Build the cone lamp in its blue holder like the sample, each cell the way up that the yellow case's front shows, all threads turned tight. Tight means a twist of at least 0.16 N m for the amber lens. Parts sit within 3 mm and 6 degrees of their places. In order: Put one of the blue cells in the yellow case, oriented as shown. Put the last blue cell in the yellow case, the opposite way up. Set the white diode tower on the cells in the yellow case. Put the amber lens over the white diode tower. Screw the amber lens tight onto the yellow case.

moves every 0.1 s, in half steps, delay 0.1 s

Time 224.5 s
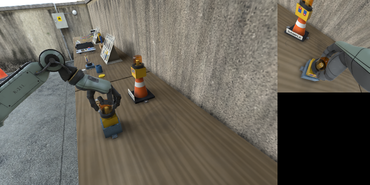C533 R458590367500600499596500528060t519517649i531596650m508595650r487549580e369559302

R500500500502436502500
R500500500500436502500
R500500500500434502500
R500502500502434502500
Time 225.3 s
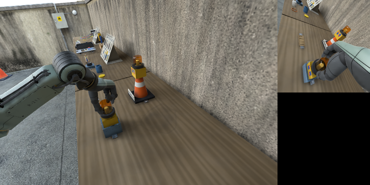C533 R458590367501600500523500597060t519517649i531596650m508595650r487549580e381556298

R500500500500426502500
R500500500498424500500
R500498498498424500500
R500498498500426502500
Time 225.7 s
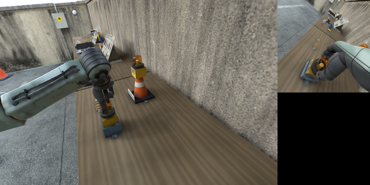C533 R458590367501600500465501594060t519517649i531596650m508595650r487549580e395547303

R500500500500426502500
R498498500498430500500
R498498500498434500500
R500498500498444500500
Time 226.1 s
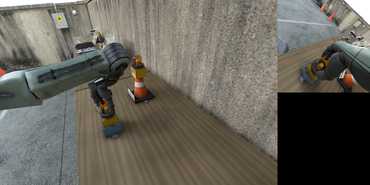C533 R458590367501600500421500561060t519517649i531596650m508595650r487549580e408533311

R500498500500456500500
R500498500500470500500
R500498498500484500500
R500498500500494500500
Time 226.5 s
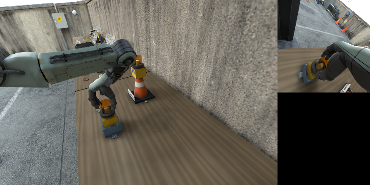C533 R458590367500600500407500536060t519517649i531596650m508595650r487549580e414520319

hold
R500500500
hold
Rt500501500i500498500m500499500
R500500498500502500500t500505500i500495500m500495500
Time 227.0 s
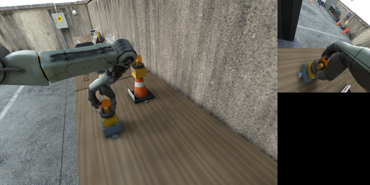C533 R458590367500600500406500534060t519517649i531596650m508595650r487549580e415519319

R500500498500504500500i500495500
Rt500505500i500494500m500495500
R498500500500502500500t500499500i500494500m500495500
Ri500494500m500495500
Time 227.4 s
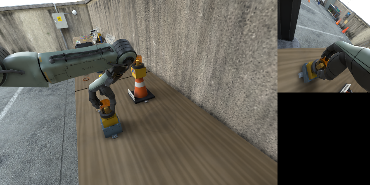C533 R458590367500600500406500535051t519520649i531590650m508590650r487549580e415520319

R498500500500502500500i500494500m500495500
R500500500500504500500t500501500i500498500m500499500
R502500500500506500500t501508499i499497499m500499499r500500499
R502500500500516500500t501514499i499495499m500497499r500500496
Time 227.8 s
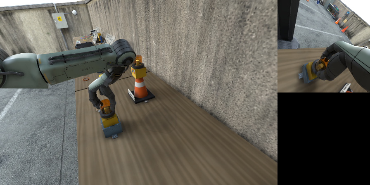C533 R458590367500600500407500538049t519518649i531585650m508586650r487549580e414521318

R502500500500530500500t502518498i499492498m500493498
R500500500500546500500t502516498r500500496
R500500500500558500500t502516498i499490498m500491498r500500497
R500500500500566500500r500500497
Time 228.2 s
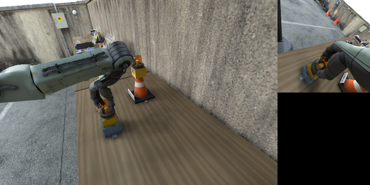C533 R458590367500600500418500557046t519521649i531586650m508586650r487549576e410529314

R500500500502572500500r500500497
R500500500502576500500t501517497r500501497
R500500500500576500500
R500500500500576500500r500501497
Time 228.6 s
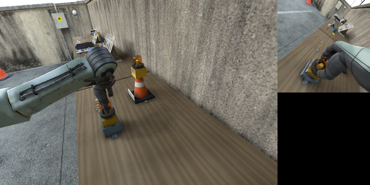C533 R458590367500600500467500594046t519520649i532585650m508586650r487549571e398544304

R500500500500576500500
R500500500500574500500
R500500500500572498500t503517497r500501498
R500500498500570498500
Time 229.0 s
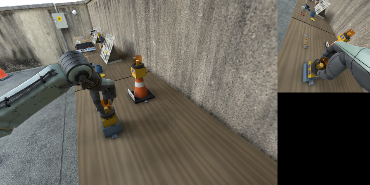C533 R458590367499600500524500597046t518520649i532585650m508586650r487550569e384554299

R500502498500570500500
R500502500500570500500
R498502500498566498500
R498502500498564498500
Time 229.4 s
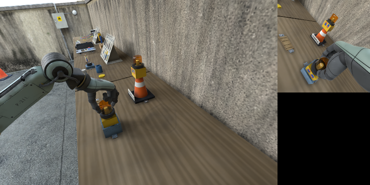C533 R458590367500600501571500571046t519521649i532585650m508586650r487551567e373559297

R500502500498566500500
R500502500498566500500
R498502500498566500500
R498502500498568500500
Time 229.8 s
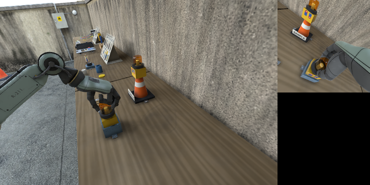C533 R459590367500600501596500527046t519521649i532585650m508586650r487551567e369560300

R498502502496570501500
R498502502496574503500
R498502502498576502500
R498502500498576502500
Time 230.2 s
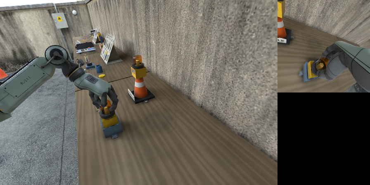C533 R459590367500600501596500472046t520521649i532585650m508586650r487551567e371557309

R498502500496576503500
R498500502496576503500
R498500502496568503500
R498500502498554502500
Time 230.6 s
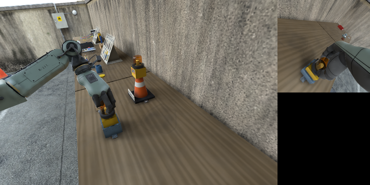C533 R459590366500600501565500424046t520521649i532585650m508586650r487551567e378548321

R498500502498538502500
R498500500498522502500
R498500502498510502500
hold
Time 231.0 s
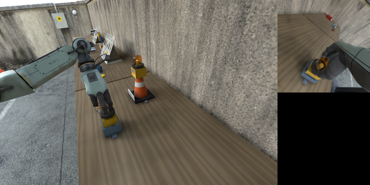C533 R458590366500600500544500410046t520521649i532585650m508586650r487551567e384542327

hold
R498500500500498500500t501513498i499492498m499493498r500501500
R498500502500496500500t500505499i499497499m500497499
R498500502500496502500t499500500i500501500m500501500r500499500
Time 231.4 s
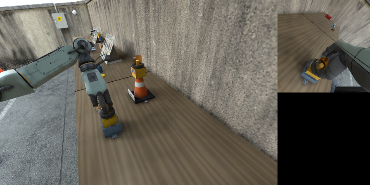C533 R458590366500600500544500410046t520520649i532585650m508586650r487551567e385541328

R498500500500496502500t500499500r500499500
R500502500500494500500m500501500
R500502500500488500500t500499500i500501500
R500500500500476500500t500497500i500502500m500502500
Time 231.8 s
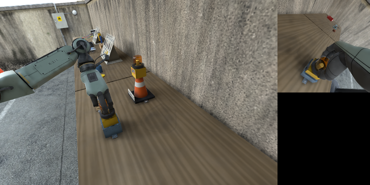C533 R458590366500600500548500412049t520519649i532588650m508588650r487551567e384542327

R500500502500462500500t500494500i500508500m500508500r500499503
R500500502500446500500t500496500i499508500m500509500r500499506
R500500500500432500500t500499500i499505500m500506500r500500508
R500500498502426498500t500502500m500501500r500499507
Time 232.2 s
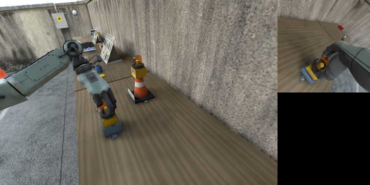C533 R458590367499600500570500429060t520515649i532594650m508595650r487550570e379548322

R500500498502426498500r500499506
R500500500500426500500
R500500500500426500500
R502500500502428500500r500500501
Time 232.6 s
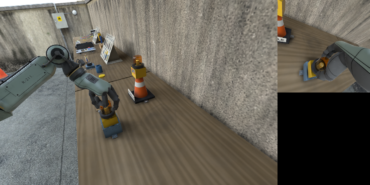C533 R458590367499600499598500479060t520516649i531596650m508596650r487549578e371556310

R500500500502430500500
R500500500502434500500
R500500500502436500500
R500502500502434502500
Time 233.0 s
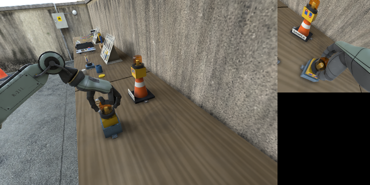C533 R458590367500600499592500539060t520517649i531595650m508596650r487549579e369560301

R500502500502434502500
R500500500500436502500
R500500500500434502500
R500500500500432502500
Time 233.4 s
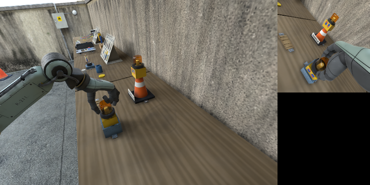C533 R458590367500600499566500575060t520517649i531595650m508596650r487549579e373559298

R500500500500430502500
R502500500502426502500
R502500500500426502500
R500500500500426502500
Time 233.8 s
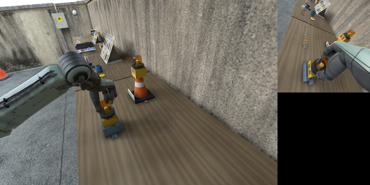C533 R458590367501600500517500599060t520517649i531595650m508596650r487549579e383555299

R498498500500424502500
R500498500500424502500
R500498500498426502500
R500500498498426500500
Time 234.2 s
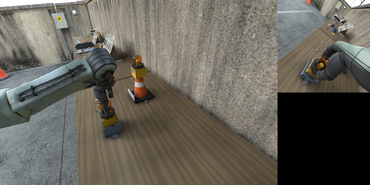C533 R458590367501600500460500592060t520517649i531595650m508596650r487549579e398544304

R500498500500430500500
R498498500500434500500
R498498498498442500500
R500498500498454500500
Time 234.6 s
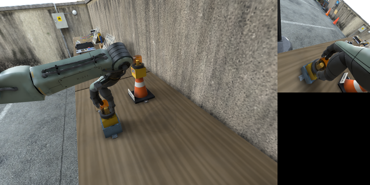C533 R458590367500600501418500557060t520517649i531595650m508596650r487549579e410529313

R500498500500470500500
R500498500500484500500
R500500500500492500500
hold
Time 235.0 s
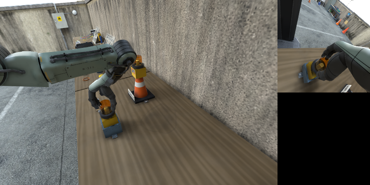C533 R458590367500600501406500534060t520517649i531595650m508596650r487549579e415520319

hold
R502498500500504500500t500501500i500499500m500499500
R502496500t500504500i500495500m500495500
R500498500500504500500t500505500i500494500m500495500
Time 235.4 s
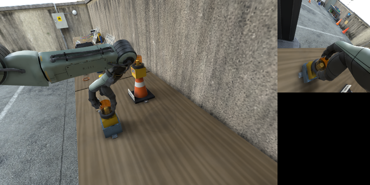C533 R458590367500600501406500535059t520517649i531595650m508595650r487549579e415519319

Ri500494500m500495500
Rt500499500i500494500m500495500
R500500500500502500500t500499500i500494500m500495500
R500500500500504500500i500499500m500495500
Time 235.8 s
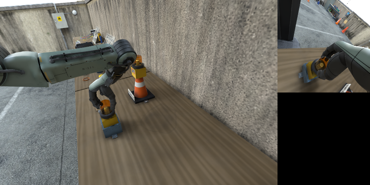C533 R458590367500600500407500536050t520519649i531588651m508588650r487549579e415520319

R500500500500508500500m500494500
R500500500500520500500t500503500i500496499m500499499
R502500500500532500500t501510499i499493498m500497498r500500498
R502500498500548500500t501516498i499491498m500495498r500500496
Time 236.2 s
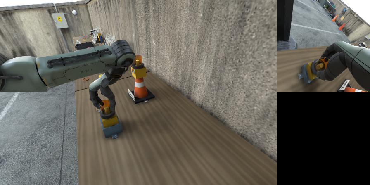C533 R458590367500600500412500547049t519518649i531586650m508586650r487549579e413523317

R500500500500560500500t502517498i499491499m500493498
R500500500500568500500i499491499m499493498r500500497
R500500500500572500500m499493498r500500497
R500500500502574500500i499490498r500500497
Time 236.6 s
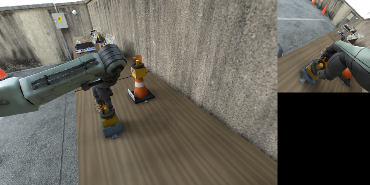C533 R458590367500600499443501582046t519520649i531586650m508586650r487549575e405537309

R500502500502576500500r500500497
R500502498500576500500m500493498r500501497
R500500498500576498500
R500502500500574498500t503516498r500501497
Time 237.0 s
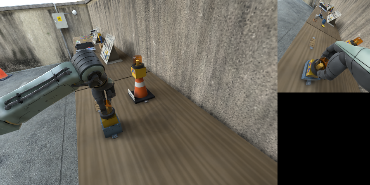C533 R458590367500600500498500600046t518520649i531585650m508585650r487549571e391550301

R498502500500572500500
R498502500500572500500
R500502500500570498500r499502498
R500502500498568498500
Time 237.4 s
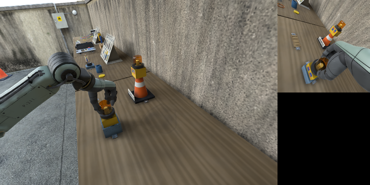C533 R458590367499600501552500585046t519520649i531585650m508585650r487550569e378558297

R498502500498566500500
R498502500498566500500
R498502500498566500500
R498502502498566498500
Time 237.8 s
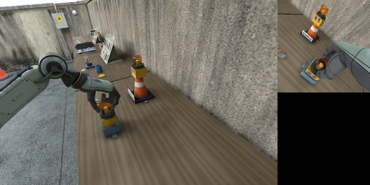C533 R459590367499600501584500554046t519520649i531585650m508585650r486552567e370560298

R498502502498566500500
R498502502498568500500
R500504500496570501500
R498504500496572503500
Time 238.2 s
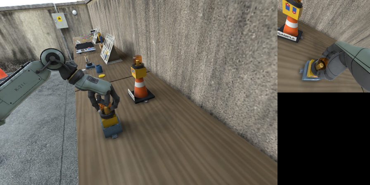C533 R459590367500600501600500498046t519520649i531585650m508585650r486552567e369559304

R498502502496576503500
R498502502496576501500
R498502502498576500500
R498502502498576502500
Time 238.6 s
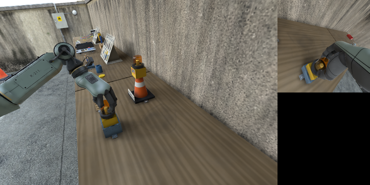C533 R459590366500600501586500449046t519520649i531585650m508585650r486552567e374553315

R498502502496566503500t504516498
R498502502496552503500
R498500502498534502500
R498500502498518502500
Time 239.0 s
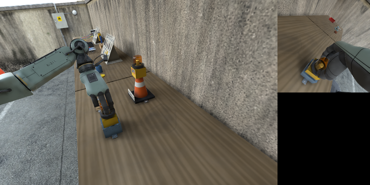C533 R459590366501600500551500414046t519520649i531585650m508585650r486552567e383543326

R498502502498508502500
hold
hold
R500502502500496502500t502512499i499493499m500495499
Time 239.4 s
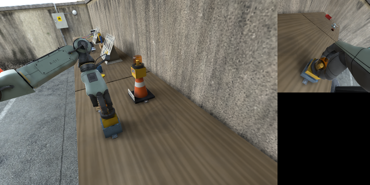C533 R458590366500600500543500410046t520520649i531586650m508585650r486552567e385541328

Rt500503500i500498500m500499500
R498502502498496500500t500499500i500501500m500501500
R499502504498496500500
R498502502500494502500t500499500m500501500
